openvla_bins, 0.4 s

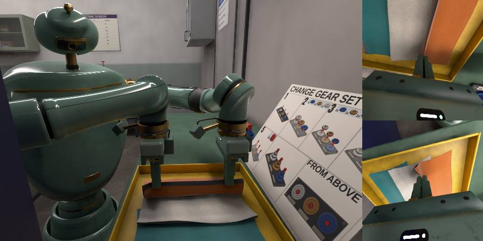R -60 149 478, 2 97 26, -4 -25 97, 2. L 117 145 484, 1 96 27, -4 -27 96, 2. Base. Camera 322, -1 -97 -26

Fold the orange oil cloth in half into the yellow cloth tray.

129 146 116 128 128 128 9 129 146 115 128 128 128 0 128 128 128
